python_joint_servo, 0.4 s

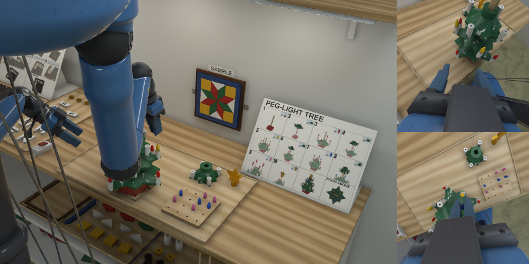R joints -19 7 110 -11 -105 38, 496 -116 249, 25 -11 -96, -40 -92 0, 12. L joints 14 -16 113 44 -84 -74, 407 141 198, 36 -62 -70, -86 -51 0, 62. Torso joints 845. Base. Camera -604 -678 989, 80 30 -52, 37 -93 4
right.servo_j([-0.335, 0.120, 1.920, -0.198, -1.829, 0.672])
right.gripper.move(0.012)
left.servo_j([0.253, -0.284, 1.980, 0.769, -1.462, -1.288])
left.gripper.move(0.062)
torso.move(0.845)
base.move(0.000, 0.000, 0.000)

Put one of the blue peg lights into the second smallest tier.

right.servo_j([-0.433, 0.242, 1.758, -0.207, -1.794, 0.737])
right.gripper.move(0.000)
left.servo_j([0.251, -0.285, 1.981, 0.768, -1.461, -1.287])
